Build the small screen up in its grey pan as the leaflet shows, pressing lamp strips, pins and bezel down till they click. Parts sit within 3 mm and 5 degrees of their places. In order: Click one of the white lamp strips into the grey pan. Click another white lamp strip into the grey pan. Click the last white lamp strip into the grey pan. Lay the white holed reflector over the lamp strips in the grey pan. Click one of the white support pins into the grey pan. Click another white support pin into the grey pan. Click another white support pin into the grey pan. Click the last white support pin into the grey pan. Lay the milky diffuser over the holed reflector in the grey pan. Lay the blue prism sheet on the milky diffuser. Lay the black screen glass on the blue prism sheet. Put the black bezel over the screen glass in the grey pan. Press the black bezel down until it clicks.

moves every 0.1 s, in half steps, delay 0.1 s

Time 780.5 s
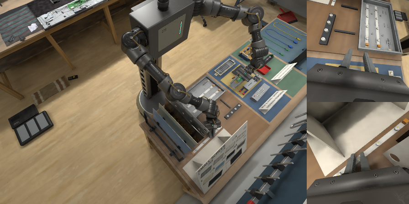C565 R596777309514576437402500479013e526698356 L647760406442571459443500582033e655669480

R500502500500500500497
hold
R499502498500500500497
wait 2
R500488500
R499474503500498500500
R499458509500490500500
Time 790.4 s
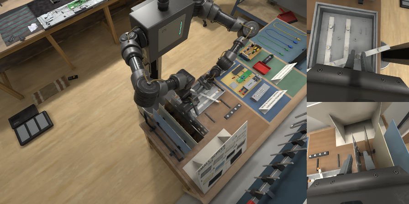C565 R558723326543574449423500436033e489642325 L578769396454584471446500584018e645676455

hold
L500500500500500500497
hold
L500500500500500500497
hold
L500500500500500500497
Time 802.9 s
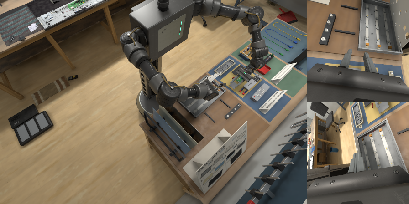C565 R590735394524566571556550434000e513665335 L647760406442571459443500582035e655669480

R497518503
R496514502
R496510502
R498506501500500500530
hold
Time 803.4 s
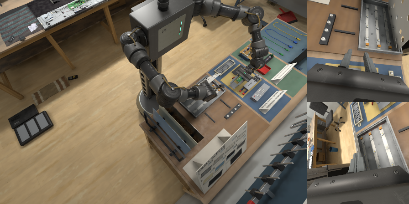C565 R589740395523566571557550434000e513668335 L647760406442571459443500582035e655669480

hold
R498500501
hold
hold
R503502497
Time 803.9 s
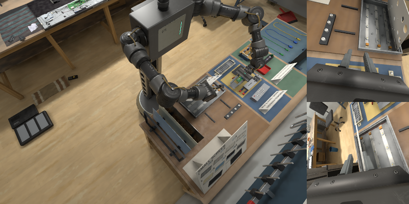C565 R589740395523566571557550435030e513668335 L647760406442571459443500582035e655669480

R507506491
R516516481
R528532469
R534546462
R537558459
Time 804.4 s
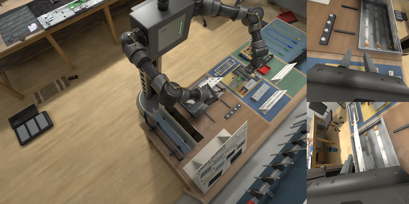C565 R594745390523566571557550435030e516669337 L647760406442571459443500582035e655669480

R532566463
R527566470
R521560476
R514550481
R512540487
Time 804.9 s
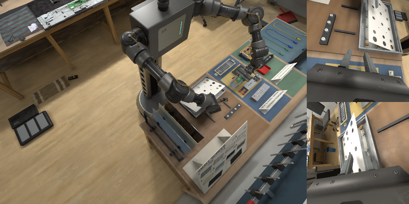C565 R601761382523566571557551435030e526679347 L647760406442571459443500582035e655669480

R511530489
R511516489
R510508487
R510500487
R508500488
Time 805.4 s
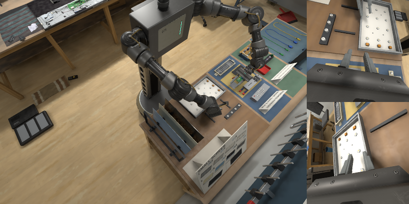C565 R604766378523566571557550435030e531685354 L647760406442571459443500582035e655669480

R505498491
R503500497
hold
hold
hold
R500484496500502500500 L501500493500496500500
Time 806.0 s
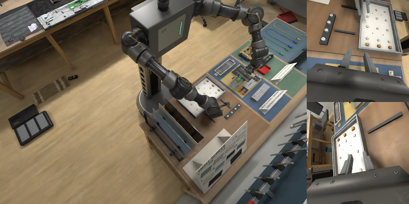C565 R605766377523566571557550435030e532686356 L647760406442571459443500582035e655669480

R503466490500504500500 L503502486500488500500
R495446478496510500500 L507504474502478499500
R482434466494516500500 L509504464502470499500
R467430455491524499500 L509504458502464499500
R454438450489532500500 L509504458502464499500
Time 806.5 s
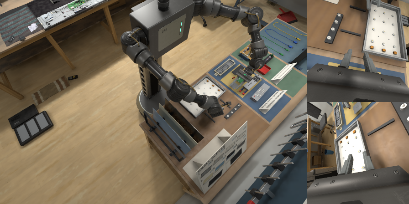C565 R604757373528568567552548429030e526677346 L648761401448571452432500573035e655671481

R448442448487536499500 L510504457502464499500
R447444448487534499503 L511506459502462499500
R447444448487534501500 L514506460499462498500
R447446450487536501500 L515506462499464498500
R447446448487536501500 L514506460502464499500
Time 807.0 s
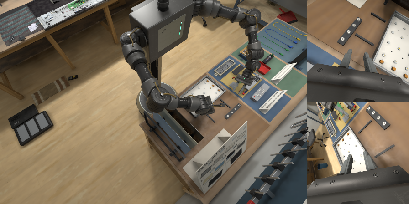C565 R589740358548576545524538411033e494664325 L652763389469572438410499544035e655676483

R447446448487534501500 L511506459502464499500
R446444447487536501500 L511504459502462499500
R443446445487536501500e425454485 L512506461502462499500
R444450447487536501500e432452491 L513506462502464499500
R446454447486536502500e442460496 L513504462501464497500
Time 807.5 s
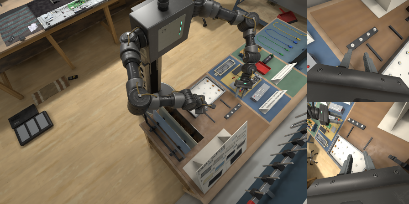C565 R575725344558579518493527404033e474653321 L655764379491574433401499512035e653680477

R444464447486534502500e445470499 L512508465501466497500
R445468445487534499503e446470500 L512504467499468498500
R442480444487536501500e453476502 L510506477502476499500
R443484445487536501500e460486501 L505500485502484499500
R439494447486536502500e464492502 L503500492
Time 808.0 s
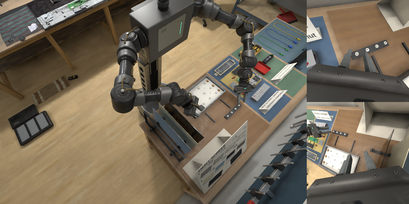C565 R562717331560580492465516408036e462647321 L657766371509574434401500486035e651682472

R441498446486536502500e468492502
R441508446486536502500e479496502
R442512448486536502500e481500501
R440516449487536501500e487502501
R445514451487532501500e494500500
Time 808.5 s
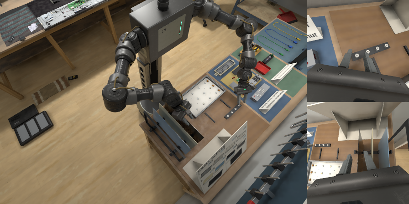C565 R546718317552577464437505422036e455646321 L658766370511574434401500483035e650683470

R459510463489524500500
R474506478494516500500
R487504490
hold
hold
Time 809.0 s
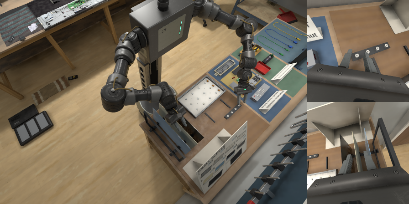C565 R537720309543574449424500436036e453646321 L658766370511574434401500483035e650683470

hold
L498506496500500500495
L500516494500500500489
L501528491
L503534490
L501532493
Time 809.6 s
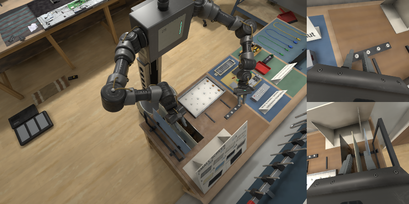C565 R537720309543575449424500435036e453646321 L658769369511574434401500483024e649685469

L500524496
L500514500
hold
hold
L500498500500500500475
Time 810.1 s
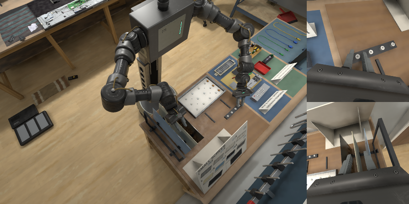C565 R537720309543575449424500435036e453646321 L658774368511574434401500483024e647688466

hold
L500500500
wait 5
L501502502
hold
hold
L499488503
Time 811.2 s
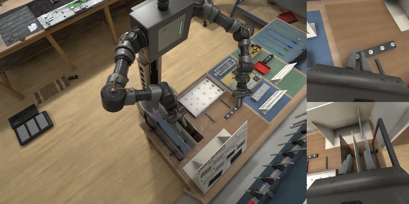C565 R536720309543575449424500435036e453646321 L658774368511574434401500483012e647688467

L494472507
L473458518e518468523
L446456531e521468535
L422462542e519476542
L412472549e514486540
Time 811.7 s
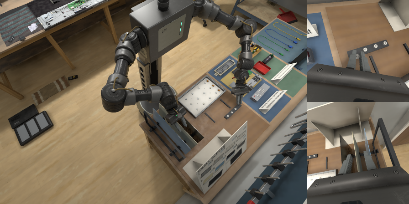C565 R537720309543575449424500435036e453646321 L653767371512574434401500483011e650683471

L410480550e510494535
R500500500 L411488551e507498527
L411496551
L410500550
L410510550
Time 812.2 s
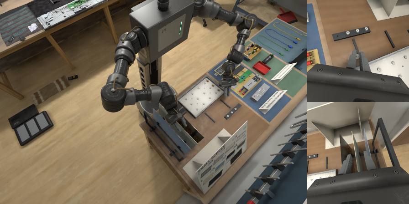C565 R537720309543575449424500435036e453646321 L627762386512574434401500483011e653683480

L414520548
L428528540
L446534531
L468530517
L488522507
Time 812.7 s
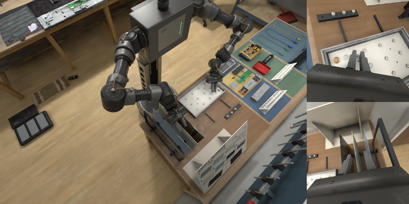C565 R537720309543575449424500435036e453646321 L609768396511575434401500483011e650693482

hold
L500504500
hold
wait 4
L499498498
hold
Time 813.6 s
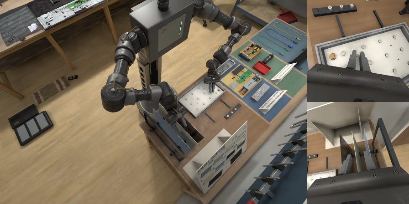C565 R537720309543575449424500435036e453646321 L608771397511574434401500483011e649694483

hold
hold
L499506503e500500500
L499514503e496508502
L499520503497500499500e494514502
L501524502e494516502
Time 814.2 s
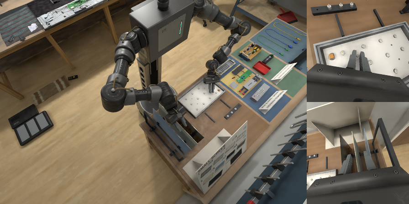C565 R537720309543575449424500435036e453646321 L608773397511574434401500483011e649695483

L500526500e494516500
L500524500e494514500
L500522500e493514499
L500520500
L502510499
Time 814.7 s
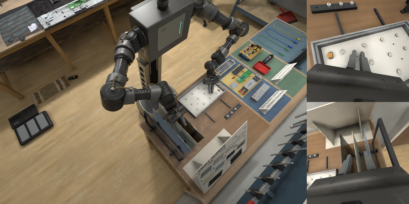C565 R536720309543574449424500435036e453646321 L608774397512572432402500483012e648697483

L502498499
L502494499
hold
hold
hold
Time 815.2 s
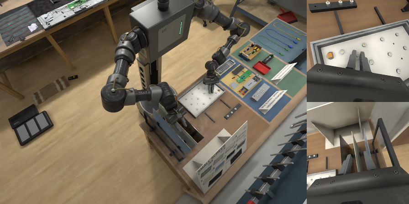C565 R537720309543575449424500435036e453646321 L608774397511574434401500483012e648696483

hold
L500494500500500500504
hold
L500496500500500500511
hold
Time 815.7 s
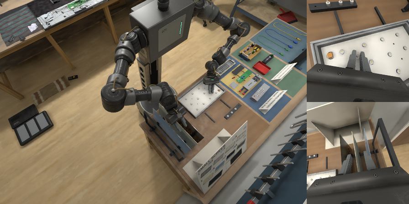C565 R537720309543575449424500435036e453646321 L608774396511574434401500483023e649696482

hold
hold
L506486498500500500503
L515456489
L536444472500500500503
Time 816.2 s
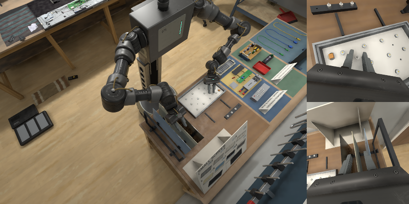C565 R537720309543575449424500435036e453646321 L609770396511574434401500483026e650693482

L560458452
L580478437500500500503
L586488430e502468469
L588494430
L589498431
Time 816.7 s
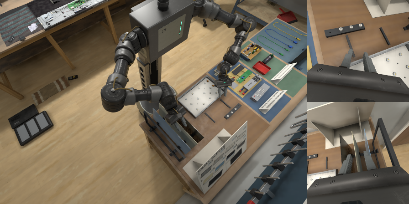C565 R537720309543575449424500435036e453646321 L629764380511574434401500483032e651683476

L587502432
L584506436
L571508445502498499503
L551508460
L528506478
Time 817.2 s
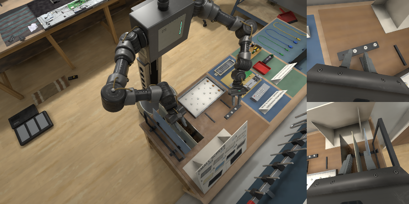C565 R537720309543575449424500435036e453646321 L647765365511574434401500483035e649683467

L510502494
hold
hold
hold
hold
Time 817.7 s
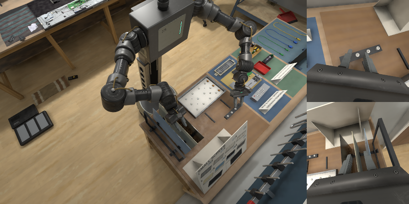C565 R537720309543575449424500435036e453646321 L650766364512574434402500482035e648684465

hold
L498508496500500500495
L499516492500500500490
L499528487
L501534487500500500494
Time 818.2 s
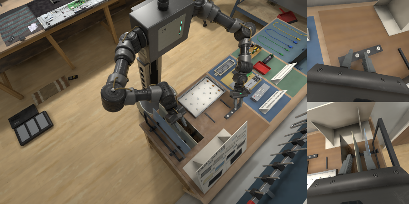C565 R537720309543575449424500435036e453646321 L650769362512574434402500482025e646686462

L500532489
L500524496
L497512499
L498504501
hold
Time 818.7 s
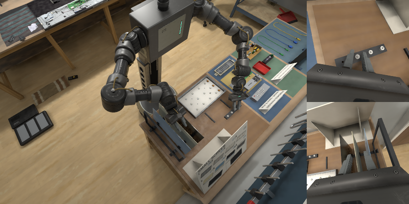C565 R537720309543575449424500435036e453646321 L649774360512574434402500483023e644689460

L501500502500500500476
hold
hold
hold
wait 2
L498486501
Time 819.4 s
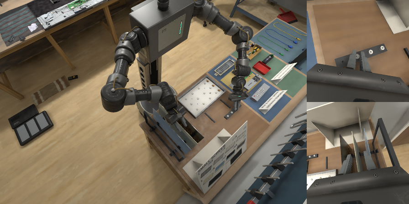C565 R537720309543575449424500435036e453646321 L649774361512574434402500483012e644690460

L493472505
L475462523
L453460543e526470543
L436466561e527474550
L427474569e522482549
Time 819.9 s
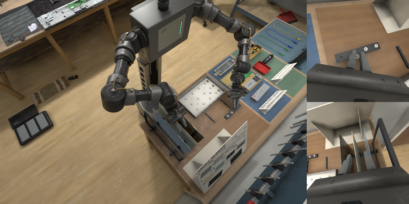C565 R537720309543575449424500435036e453646321 L643766367512574434402500482012e649684468

L422482573
L421484571
L423490570
L423496570
L423502570e501516530
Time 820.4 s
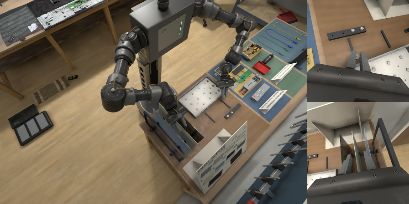C565 R537720309543575449424500435036e453646321 L623762385512574434402500482012e652684479

L421506571e501522528
L423512570e494536528
L427520569e489552537
L439526557e483558537
L453532543e480558536
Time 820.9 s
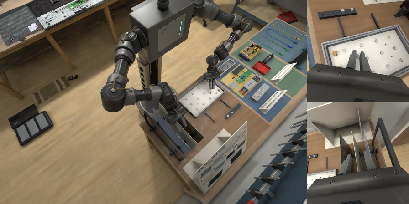C565 R537720309543575449424500435036e453646321 L605764402512575434402500482012e651691485

L473530524e483546526
L490522508e490528517
Le495512509
L500504500
L500500500
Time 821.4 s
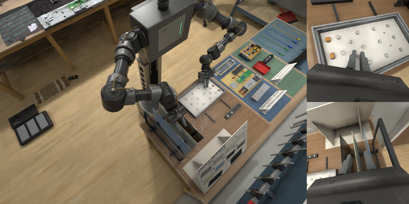C565 R537720309543575449424500435036e453646321 L598770408512574434402500483012e647701491

hold
hold
L500506500
L500514500
L500520500
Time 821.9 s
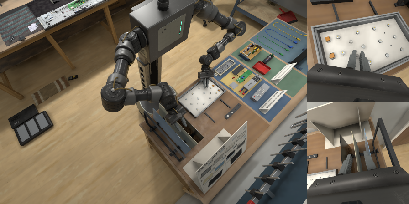C565 R537720309543575449424500435036e453646321 L598771408512574434402500483012e647702491

L500522500e494514500
L500524500e493514499
L500524500e492514501
L500520500500500500500e494512500
L500518500
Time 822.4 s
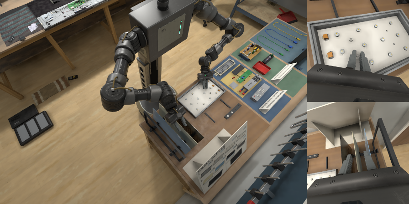C565 R536720309543574449424500435036e453646321 L598775408512573433402500482012e645705492

L500506500
L500496500
L500492500
hold
hold
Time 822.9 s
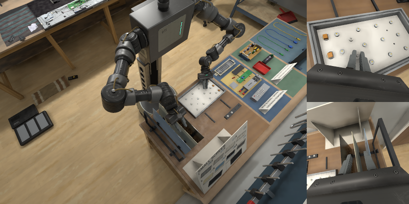C565 R537720309543575449424500435036e453646321 L598775408511575434402500483011e646704492

hold
hold
L500494500497500499504
hold
L498494501500500500510
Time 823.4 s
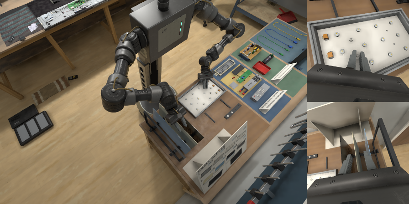C565 R537720309543575449424500435036e453646321 L598774408512574434402500483012e646704492

L498496501500500500509
L500500500500500500504
L505480496
L514456486500500500507
L529452465
